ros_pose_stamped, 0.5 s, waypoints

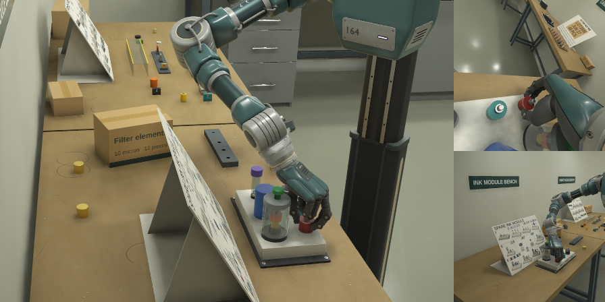R 403 74 61, -1 1 -100, -22 98 1, 24, tips 14 26 124, 24 65 125, 6 65 125, -10 43 56, -22 42 51. Base. Camera 1503 671 803, -72 -54 -43, -61 79 5
pose: {position: {x: 0.4027, y: 0.0744, z: 0.0612}, orientation: {x: 0.111, y: -0.994, z: -0.004, w: 0.004}}
gripper: {position: 0.0240}
thumb: {thumb_x: 0.0138, thumb_y: 0.0263, thumb_z: 0.1240}
index: {index_x: 0.0239, index_y: 0.0653, index_z: 0.1254}
middle: {middle_x: 0.0060, middle_y: 0.0652, middle_z: 0.1252}
ring: {ring_x: -0.0103, ring_y: 0.0430, ring_z: 0.0562}
little: {little_x: -0.0220, little_y: 0.0415, little_z: 0.0511}
base: {forward: 0.0000, left: 0.0000, turn_left: 0.000}

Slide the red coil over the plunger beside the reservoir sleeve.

pose: {position: {x: 0.4015, y: 0.0734, z: 0.0724}, orientation: {x: 0.112, y: -0.994, z: -0.003, w: 0.005}}
gripper: {position: 0.0357}
thumb: {thumb_x: 0.0142, thumb_y: 0.0199, thumb_z: 0.1242}
index: {index_x: 0.0239, index_y: 0.0719, index_z: 0.1255}
middle: {middle_x: 0.0059, middle_y: 0.0718, middle_z: 0.1252}
ring: {ring_x: -0.0104, ring_y: 0.0421, ring_z: 0.0576}
little: {little_x: -0.0213, little_y: 0.0408, little_z: 0.0513}
